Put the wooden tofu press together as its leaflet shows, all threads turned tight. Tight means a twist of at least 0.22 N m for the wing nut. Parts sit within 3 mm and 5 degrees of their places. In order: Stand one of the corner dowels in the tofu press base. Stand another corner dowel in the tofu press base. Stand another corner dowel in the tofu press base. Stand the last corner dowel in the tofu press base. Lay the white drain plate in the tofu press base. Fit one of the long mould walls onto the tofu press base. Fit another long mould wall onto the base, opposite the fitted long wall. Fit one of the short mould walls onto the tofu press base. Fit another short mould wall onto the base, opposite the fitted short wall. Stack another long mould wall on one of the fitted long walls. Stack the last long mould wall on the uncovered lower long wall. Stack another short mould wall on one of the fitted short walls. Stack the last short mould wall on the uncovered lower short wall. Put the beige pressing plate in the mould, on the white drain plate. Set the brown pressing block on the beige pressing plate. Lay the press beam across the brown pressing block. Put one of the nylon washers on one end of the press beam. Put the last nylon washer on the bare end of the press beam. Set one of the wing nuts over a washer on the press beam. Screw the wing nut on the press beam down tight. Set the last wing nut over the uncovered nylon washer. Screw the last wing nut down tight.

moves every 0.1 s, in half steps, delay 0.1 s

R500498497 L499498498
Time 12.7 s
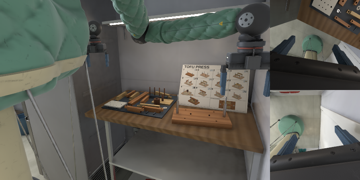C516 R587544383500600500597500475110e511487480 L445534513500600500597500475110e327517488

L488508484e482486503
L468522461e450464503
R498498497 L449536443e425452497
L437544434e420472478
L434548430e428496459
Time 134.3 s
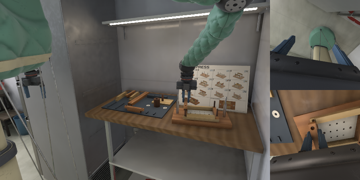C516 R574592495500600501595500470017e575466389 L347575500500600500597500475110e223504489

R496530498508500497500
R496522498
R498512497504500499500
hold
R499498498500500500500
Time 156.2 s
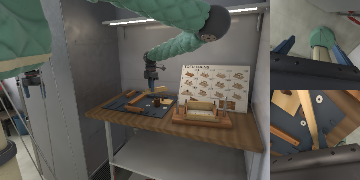C516 R527579520500600501537501407017e570485407 L348575500500600500597500475110e223504489

R576472419498530501500
R576472419497528500500
R575472420500528500500
R578470420500530500500
R576470419500530500500
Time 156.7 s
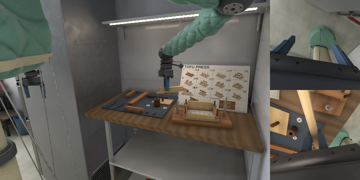C516 R548573499500600500510500401017e575466386 L348575500500600500597500475110e223504489

R578470420500530500500
R576472419499528498500
R574474423499528498500
R573482424500528500500
R558506438500522500500
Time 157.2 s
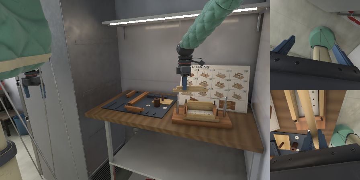C516 R569566479500600500483500401017e575444371 L348575500500600500597500475110e223504489

R542530453500516500500
R521542474499510498500
R509544488
R499546496
R499542498
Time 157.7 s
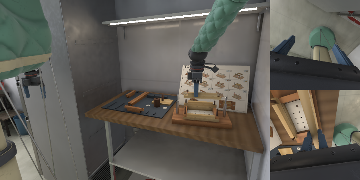C516 R579574468500600500470500404017e575441369 L348575500500600500597500475110e223504489

R496542498
R496538498
R496522498
R499504498
hold
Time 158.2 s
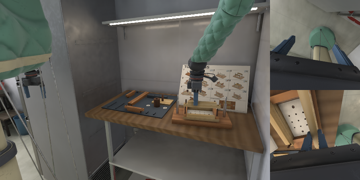C516 R579585468500600500471500404017e575448372 L348575500500600500597500475110e223504489

hold
hold
hold
R497496500
R496494501
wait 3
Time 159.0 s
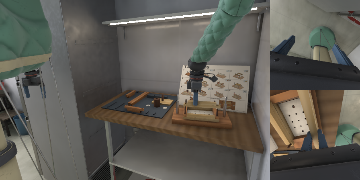C516 R579584469500600500471500404017e575448372 L348575500500600500597500475110e223504489

R496498498501500502500
R496500498
R498502497
R499502498
R497504500
R496504498
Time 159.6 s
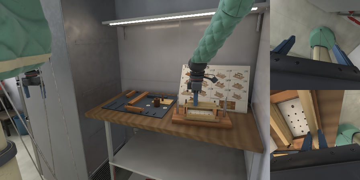C516 R579586468499600500471500404017e575448372 L348575500500600500597500475110e223504489

R496502498
hold
hold
R499496498
R499498498
R499512498500498500500
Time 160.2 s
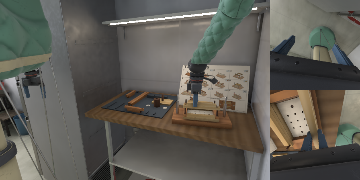C516 R579587468499600500471500404017e575449372 L348575500500600500597500475110e223504489

R497526500
R497534500
R498532501
R497522500
R498512497502500499500
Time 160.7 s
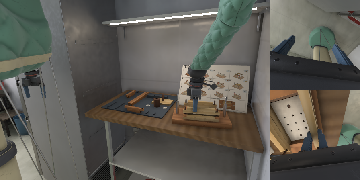C516 R579595469499600500471500404017e575454374 L348575500500600500597500475110e223504490

R498504497
hold
hold
hold
R499498498500500500513
